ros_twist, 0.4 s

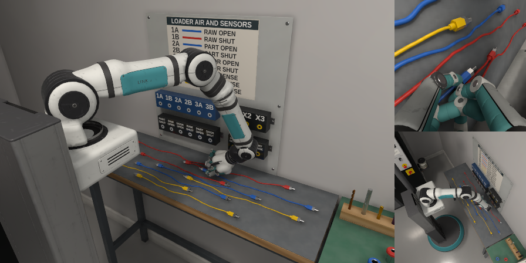R 579 -67 896, 3 73 -68, 96 17 22, 14, tips 0 -7 145, -13 4 120, 15 22 108, -5 9 149, 20 7 92. Base. Camera -322 -642 1646, 73 51 -46, 55 -83 -4

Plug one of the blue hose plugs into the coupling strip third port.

twist: {linear: {x: -0.002, y: 0.005, z: 0.026}, angular: {x: 0.00, y: 0.00, z: 0.00}}
gripper: {position: 0.000}
thumb: {thumb_x: 0.000, thumb_y: 0.000, thumb_z: 0.000}
index: {index_x: 0.000, index_y: 0.000, index_z: 0.000}
middle: {middle_x: 0.000, middle_y: 0.000, middle_z: 0.000}
ring: {ring_x: 0.000, ring_y: 0.000, ring_z: 0.000}
little: {little_x: 0.000, little_y: 0.000, little_z: 0.000}
cmd_vel: {linear: {x: 0.000, y: 0.000}, angular: {z: 0.000}}
